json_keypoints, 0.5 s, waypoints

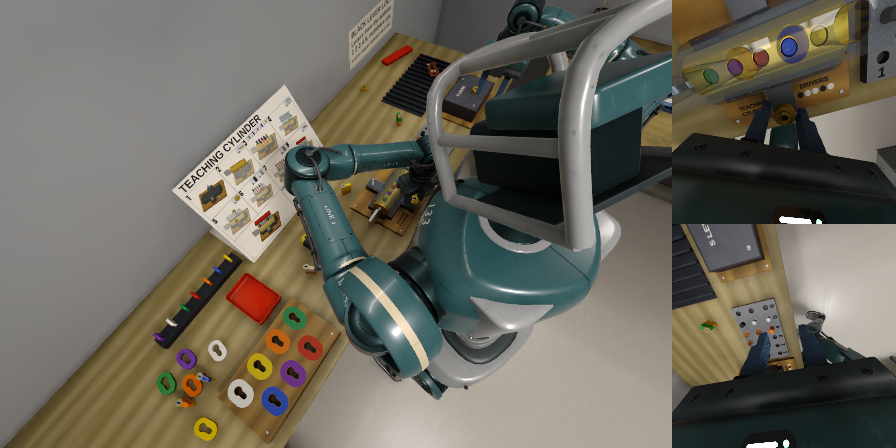R 351 -435 220, 1 1 -100, -94 -33 -1, 40. L 281 -125 56, 1 0 -100, -20 -98 0, 35. Base. Camera -1 299 823, 41 -23 -88, -59 -81 -7
{"right": {"points": [349.7, -435.3, 339.7, 379.2, -424.8, 220.0, 322.6, -444.5, 219.4]}, "left": {"points": [280.6, -125.3, 175.8, 275.8, -152.1, 55.8, 286.8, -98.5, 55.8]}, "base": [0.0, 0.0, 0.000]}

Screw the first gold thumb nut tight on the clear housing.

{"right": {"points": [349.6, -435.4, 339.7, 379.1, -425.0, 220.1, 322.5, -444.7, 219.4]}, "left": {"points": [280.5, -126.4, 175.9, 301.6, -144.4, 56.0, 260.6, -108.2, 55.9]}}
